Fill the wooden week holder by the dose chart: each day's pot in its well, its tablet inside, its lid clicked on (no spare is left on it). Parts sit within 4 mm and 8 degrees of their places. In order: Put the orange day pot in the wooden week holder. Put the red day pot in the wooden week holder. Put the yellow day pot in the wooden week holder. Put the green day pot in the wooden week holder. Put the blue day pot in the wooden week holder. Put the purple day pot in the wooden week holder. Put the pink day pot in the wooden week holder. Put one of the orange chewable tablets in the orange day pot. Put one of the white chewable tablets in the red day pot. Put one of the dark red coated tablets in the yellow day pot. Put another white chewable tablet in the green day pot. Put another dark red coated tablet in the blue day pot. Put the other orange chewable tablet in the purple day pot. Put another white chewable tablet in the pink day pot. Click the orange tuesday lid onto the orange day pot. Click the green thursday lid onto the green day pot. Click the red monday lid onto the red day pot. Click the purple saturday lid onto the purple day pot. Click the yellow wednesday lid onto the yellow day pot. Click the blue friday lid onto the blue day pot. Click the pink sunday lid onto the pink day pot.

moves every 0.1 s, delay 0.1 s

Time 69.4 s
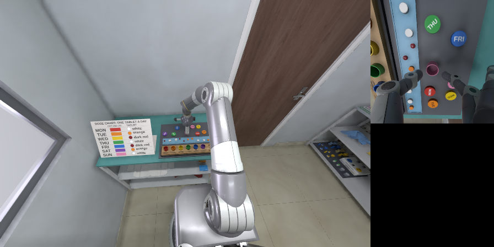C549 R505713416500600499499501600045t500465676i530624657m500533678r470625657e531575350

hold
hold
R500501500
R500507500
R500513500t500504500m500496500
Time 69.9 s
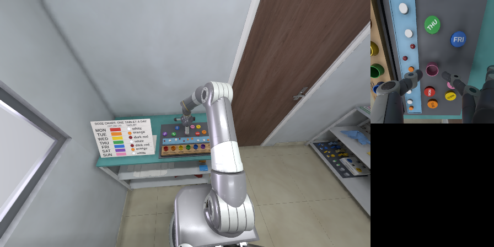C549 R505713416500600500499500600045t500465676i530624657m500533678r470625657e531575350

R499514499t500505500m500495500
R499511500t500505500
R500506500t500505500m500495500
R501503500t500501500m500499500
